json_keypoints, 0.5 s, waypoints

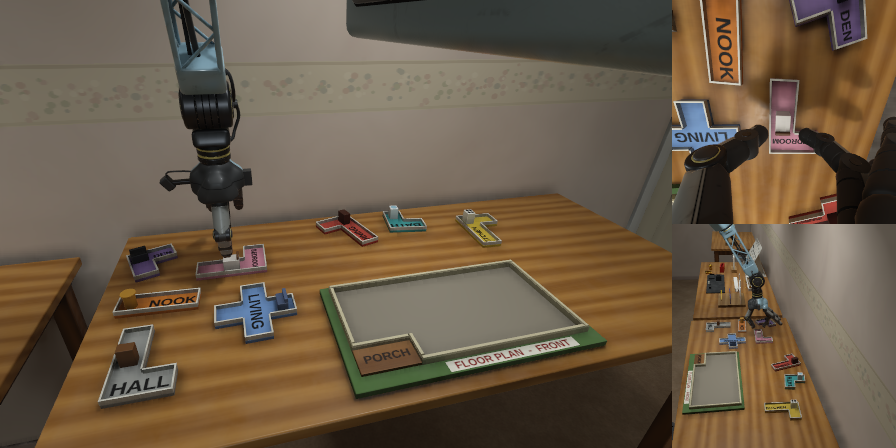R 736 319 84, 6 0 -100, 100 -3 5, 41, tips 0 -34 176, 30 124 157, 0 30 178, -30 124 157. Camera -4 286 491, 85 -24 -47, -27 -96 1
{"arm": {"points": [729.8, 318.3, 203.7, 706.1, 319.7, 82.2, 766.7, 317.6, 85.5], "thumb": [0.0, -33.5, 175.7], "index": [30.3, 124.4, 157.2], "middle": [0.0, 30.5, 177.8], "ring": [-30.3, 124.4, 157.2]}}

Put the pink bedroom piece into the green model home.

{"arm": {"points": [730.9, 314.6, 162.4, 716.8, 315.7, 41.4, 758.3, 314.1, 43.7], "thumb": [0.0, -23.2, 176.1], "index": [30.3, 124.4, 156.2], "middle": [0.0, 20.6, 178.1], "ring": [-30.3, 124.4, 156.2]}}
